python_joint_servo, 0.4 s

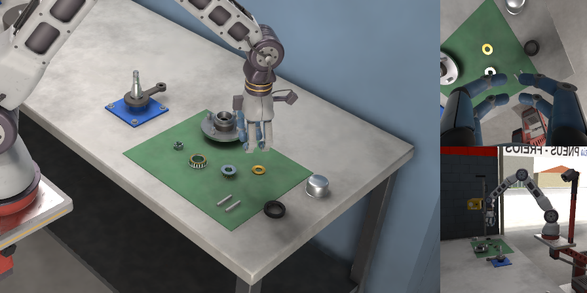R joints 34 31 100 0 48 90, 724 -312 155, 0 0 -100, -55 -83 0, 16, tips 19 -17 131, 18 15 131, -18 16 131, -18 -15 131. Torso joints 460. Base. Camera -210 -1051 1049, 59 53 -61, 70 -72 5
arm.servo_j([0.589, 0.548, 1.754, -0.004, 0.841, 1.569])
arm.gripper.move(0.016)
arm.move_thumb(0.019, -0.017, 0.131)
arm.move_index(0.018, 0.015, 0.131)
arm.move_middle(-0.018, 0.016, 0.131)
arm.move_ring(-0.018, -0.015, 0.131)
torso.move(0.460)
base.move(0.000, 0.000, 0.000)

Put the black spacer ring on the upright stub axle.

arm.servo_j([0.679, 0.707, 1.602, -0.002, 0.836, 1.572])
arm.gripper.move(0.048)
arm.move_thumb(0.019, -0.033, 0.131)
arm.move_index(0.018, 0.032, 0.131)
arm.move_middle(-0.018, 0.031, 0.131)
arm.move_ring(-0.018, -0.031, 0.131)
